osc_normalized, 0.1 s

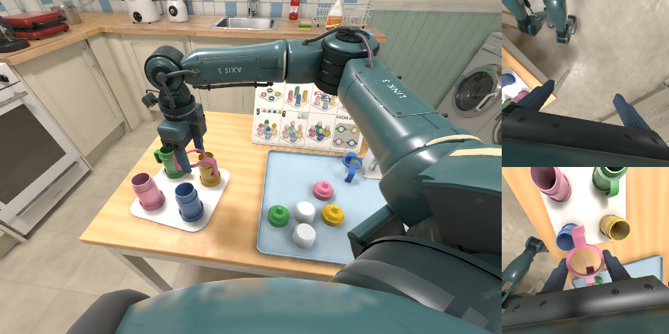R 487 -117 186, -2 -1 -100, 69 -73 -1, 63. L 262 361 372, 0 0 -100, 0 100 0, 110. Base. Head -32 45. Camera 99 -43 525, 60 -37 -71, -53 -85 0

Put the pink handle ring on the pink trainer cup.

[0.093, 0.150, 0.010, -0.001, -0.003, -0.008, 0.04, 0.000, 0.000, 0.000, 0.000, 0.000, 0.000, -1.00, 0.000, 0.000, 0.000, 0.000, 0.000]
